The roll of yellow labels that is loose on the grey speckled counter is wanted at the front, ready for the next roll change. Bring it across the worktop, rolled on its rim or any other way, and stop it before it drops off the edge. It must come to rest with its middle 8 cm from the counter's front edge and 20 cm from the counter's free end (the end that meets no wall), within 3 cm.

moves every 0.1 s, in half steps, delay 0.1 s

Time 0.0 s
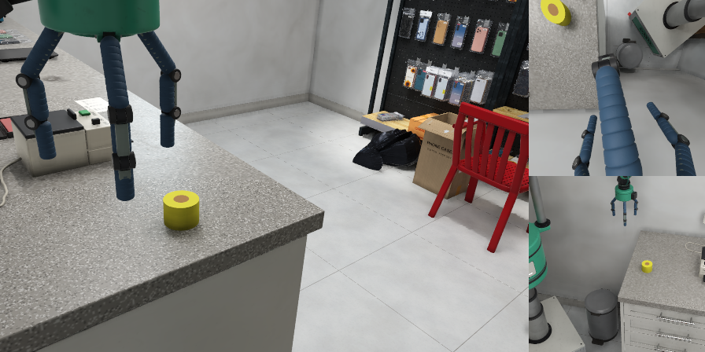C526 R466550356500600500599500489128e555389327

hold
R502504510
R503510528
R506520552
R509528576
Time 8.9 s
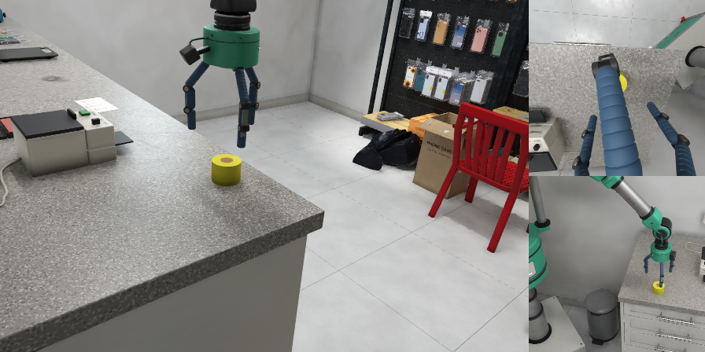C526 R489576456500600500599500489128e552420384

R500456500
R500480500
hold
hold
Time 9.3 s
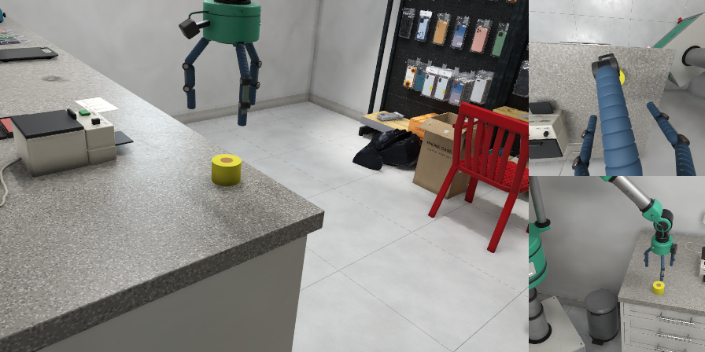C526 R488568456500600500599500489128e554414381

hold
hold
hold
hold
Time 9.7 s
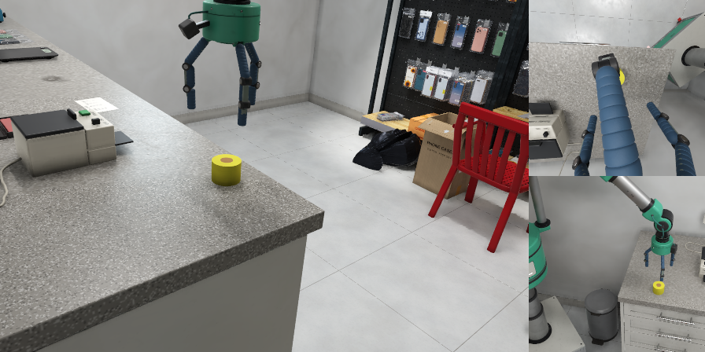C526 R488568456500600500599500489128e554414381

hold
hold
hold
hold
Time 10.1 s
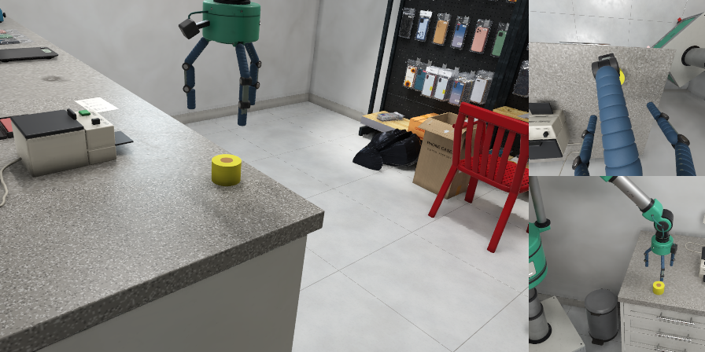C526 R488568456500600500599500489128e554414381

done
